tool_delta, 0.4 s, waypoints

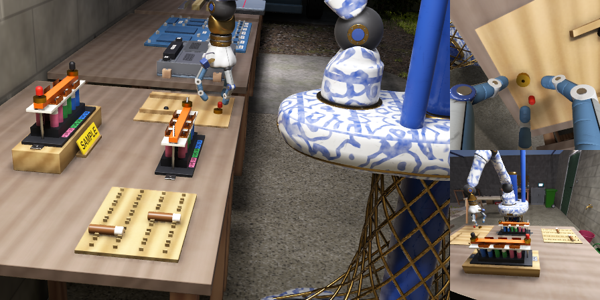R 7 503 1584, 0 100 1, -55 -1 83, 56, tips 0 -36 146, 31 18 147, -31 18 147. Base. Camera 557, 2 39 92, 100 -5 0

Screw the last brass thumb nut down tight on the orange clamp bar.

R501495526500500500484t500507500i491495500m507495500 B500500500
